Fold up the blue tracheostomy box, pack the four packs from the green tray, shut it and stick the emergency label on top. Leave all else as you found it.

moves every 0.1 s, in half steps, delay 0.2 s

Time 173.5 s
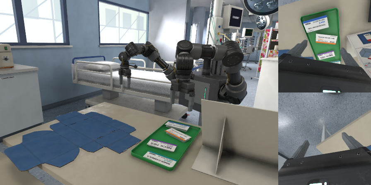C515 R474579591500600500554500416110e515512637 L552574465500600500554500416110e612510484

hold
R500498500 L500498500
R500490500e500490500 L500490500e500490500
R500480500e500480500 L500480500e500480500
R501470502e498470501 L500470500e502470499
R501462502e500462500 L503462501e502462499
R500452500e502456499 L502452499e499456503
R500444500e506450494 L500444500e495452508
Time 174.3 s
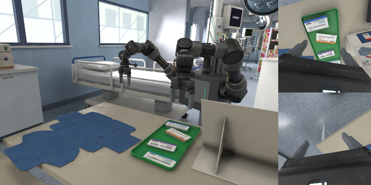C515 R474575591500600500554500416110e516509637 L552571465500600500554500416110e612506484

R502444499e504450495 L500444500e495452508
R500452500e502454499 L501452502e499454503
R500456500e500458500 L500456500e500456500
R500456500e500456500 L498456501e500454500
R500456500e498456501 L498456501e500456500
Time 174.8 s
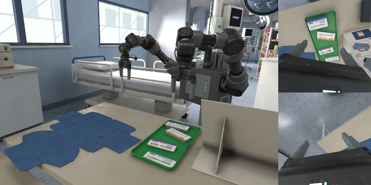C515 R474563591500600500554500416110e516497636 L553558465500600500554500416110e612495485

R500456500e500456500 L500456500e500456500
R500458500e500456500 L502458499e501458497
R500454500e502454499 L500454500e500454500
R500456500e498456501 L500456500e502456499
R500454500e500454500 L500454500e500454500
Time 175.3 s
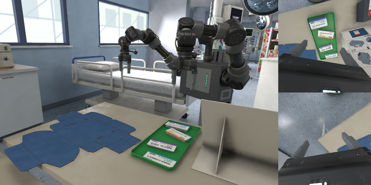C515 R474552591500600500554500416110e516486636 L552547465500600500554500416110e612484485

R500454500e500454500 L501454502e500454500
R502454499e500454500 L500454500e500454500
R502456499e498456501 L500454500e500456500
R501454502e500454500 L500454500e500454500
R500454500e500454500 L500454500e500454500
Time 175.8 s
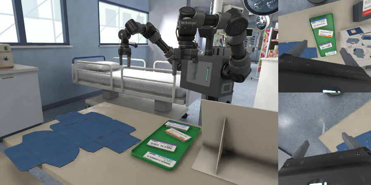C515 R474540591500600500554500416110e516475636 L552536465500600500554500416110e612472485

R500452500e500454500 L500454500e500454500
R500454500e500454500 L500454500e500454500
R500454500e500454500 L500454500e500454500
R500456500e500454500 L501454502e502454499
R500456500e498456501 L501456502e502456499
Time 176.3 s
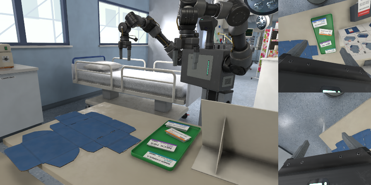C515 R474529591500600500554500416110e516463636 L552524465500600500554500416110e612461485

R501456502e499456503 L500458500e501456497
R501462502e496458505 L500462500e501458494
R500470500e494464506 L500470500e503464491
R500482500e495478503 L502482499e503476493
L502492499
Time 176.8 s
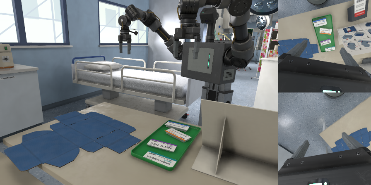C515 R474518591500600500554500416110e516452637 L552513465500600500554500416110e612450485

R500498500
L500498500
hold
hold
B500500496
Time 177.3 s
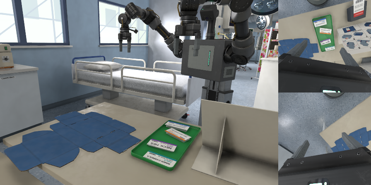C515 R473516591500600500554500416110e515449637 L552511465500600500554500416110e612447484

B500500483
L498498501 B500500464
R499500506 L496498505 B500500447
R498502511 L494498509 B500500439
R498500508 B500500435
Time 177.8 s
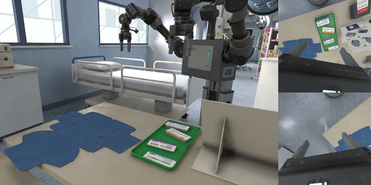C515 R474516601500600501548501412110e517449643 L543511471500600500548500412110e607447485

B500500438
B500500449
B500500464
L504500495 B500500483
R501500494 B503500496
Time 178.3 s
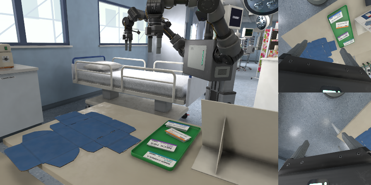C515 R477516637500600500529500404110e530449668 L517511495500600500529500404110e582447495

R500500493 L503500493 B510500501
B519500501
B528500501
L491504501 B536500501
B543500501
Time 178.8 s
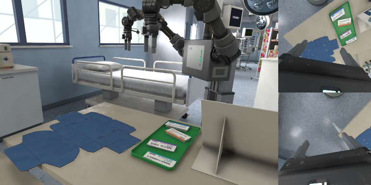C515 R474515637500600500527500404110e528449670 L512511494500600500527500404110e575447495

B550500501
B555500501
B561500501
B565500501
B569500500
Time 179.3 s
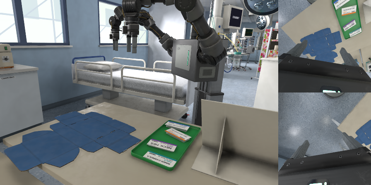C515 R449515630500600500527500404110e505449663 L487511487500600500527500404110e552447488

B570500500
B571500501
B570500501
B568500501
B568500501
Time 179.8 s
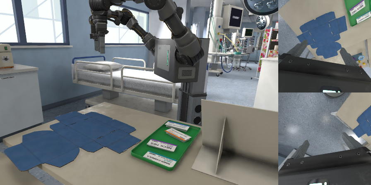C515 R412516620500600500527500404110e470449653 L451511477500600500528500404110e518447478

B562500501
B558500500
B553500500
B546500501
B540500501
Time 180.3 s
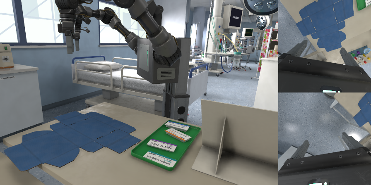C515 R380516610500600500528500404110e436449643 L419511467500600500528500404110e485447469

B532500500
B524500500
B515500500
B506500501
B501500507
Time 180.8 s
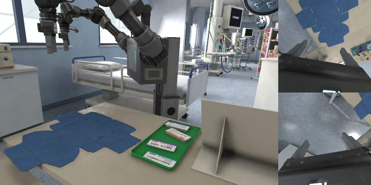C515 R363516605500600500528500404110e417449638 L402512462500600500528500404110e466447463

B499500519
L503498498 B499500534
R498500494 L500502493 B500500547
B500500558
R500498493 B500500565
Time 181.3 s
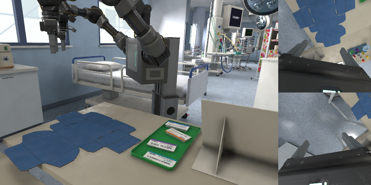C515 R360516594500600500534500406110e413449632 L410511455500600500535500406110e470447460

L504498500 B500500571
B500500576
B500500576
L502500499 B500500574
B500500569
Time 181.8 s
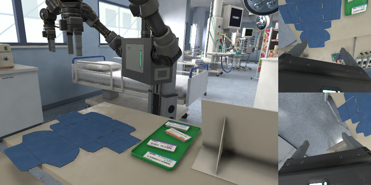C515 R359516552500600500557500418110e400449603 L442511430500600500557500418110e498446451

B500500560
L499498503 B500500549
B500500539
R498500504 L496500505 B500500526
R498502504 B500500512
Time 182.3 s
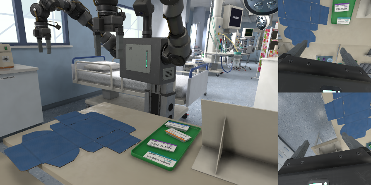C515 R367516516500600500574500433110e395449574 L475511415500600500574500433110e526447449

R496502505 L494500502
hold
hold
L503500501
R503498498
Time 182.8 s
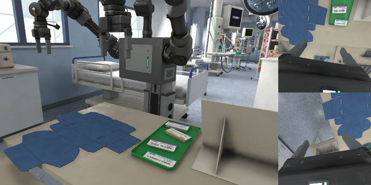C515 R368516512500600500576500435110e395449568 L479511415500600500576500435110e531447450

hold
hold
hold
R523500488498466497490e517482504 L494500528500520500500
R548502474494430494500e525474505 L490502554498538501500e522480512
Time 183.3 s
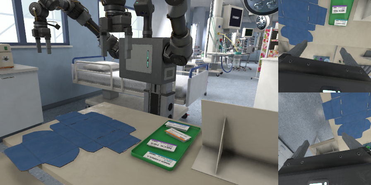C515 R368516512500600500576500435110e395449568 L480511414500600500576500435110e532447450

R563502469493412493500e523478502 L489504571498548501500
R563506469492408491500e514490496 L486508575498550501500
R559510467492410491500 L482516576500550500500
R557520466494410490500e499508484 L479524575499550498500
R558528465494410490500 L478534576499550498500
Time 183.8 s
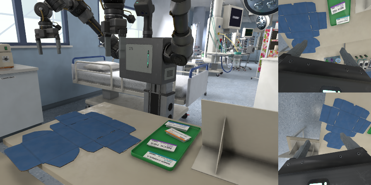C515 R380517506506600497599493491100e399445568 L477512429500600499550499414110e536443452

R559532467492410491500 L479540578500550500500
R562538467492410491500e494524468 L481552581500550500500
R562544467492410491500e494528461 L480560584498550501500
R559554467492410491500e500526455 L480572587500550500500
R558562465492410491500e501530450 L478584588500550500500
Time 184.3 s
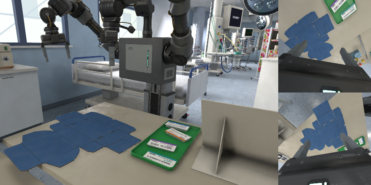C515 R395524497516599500576488564100e399448563 L472523448500600497509497400110e535444451

R559574467492410491500e501538442 L479596589500550500500
R559582467492410491500 L480608591500548500500
R559592467492410491500 L479622594500548500500e411550502
R559600467493410493500 L481634596500550500500e395562510
R559612467493410493500e520562420 L482648597500550500500e381582519
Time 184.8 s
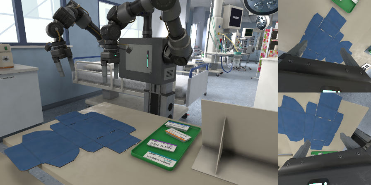C515 R410542489520598508507490599100e400456549 L466546470499600496467496406110e523451450

R558620468492412491500e522574419 L484662598500546500500e371604528
R559636467492410491500e524592416 L490682596501530502500e367632538
R558640468492416491500e529602420 L496678583499512503500e384642541
R555640472494444494500e526610429 L501622554e427604530
R549630473 L502552522
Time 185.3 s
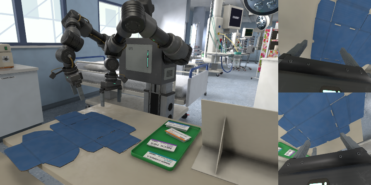C515 R424572481517597518435498576100e406472529 L463586494498600497437496423110e493473456

R535594480
R521558489e506560480 L502500499500500500500
R508528495e496536493
hold
hold
